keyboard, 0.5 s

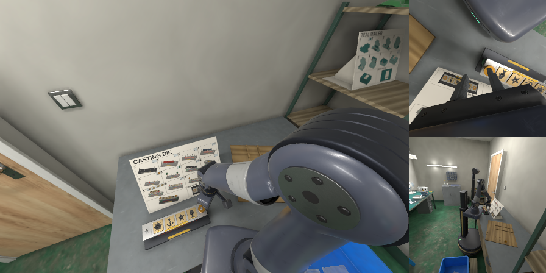R 17 620 225, -1 100 0, -48 0 -87, 44. Base. Head 9 45. Camera 765, 0 71 71, 100 0 0

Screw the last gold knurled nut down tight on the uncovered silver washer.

> d124 f6 w66 q38
